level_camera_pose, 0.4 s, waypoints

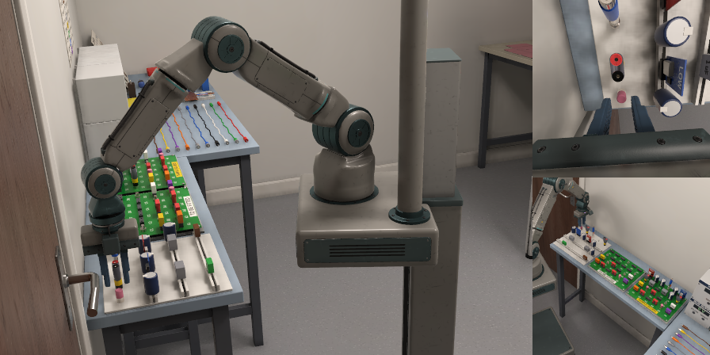R -350 665 1175, -1 100 0, 97 1 25, 28. Base. Camera 725, -2 36 93, 100 6 0
R413666544499600500597501525028 B500500500

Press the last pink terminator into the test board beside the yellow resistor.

R413672544
